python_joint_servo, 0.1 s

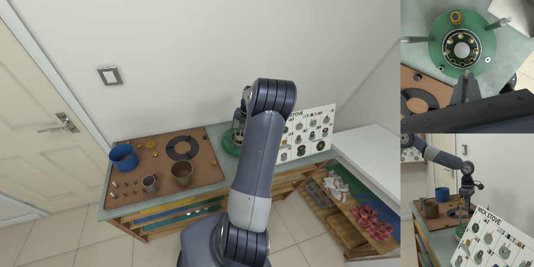R joints 29 44 67 0 69 17, 527 -257 181, -1 0 -100, -71 -70 0, 8. Torso joints 519. Base. Head -16 45. Camera 19 130 747, 68 -19 -71, -27 -96 0
arm.servo_j([0.503, 0.773, 1.173, -0.001, 1.207, 0.290])
arm.gripper.move(0.008)
torso.move(0.519)
base.move(0.000, 0.000, 0.000)
head.move(-0.274, 0.790)

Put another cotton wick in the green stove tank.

arm.servo_j([0.533, 0.816, 1.190, -0.006, 1.144, 0.263])
arm.gripper.move(0.000)
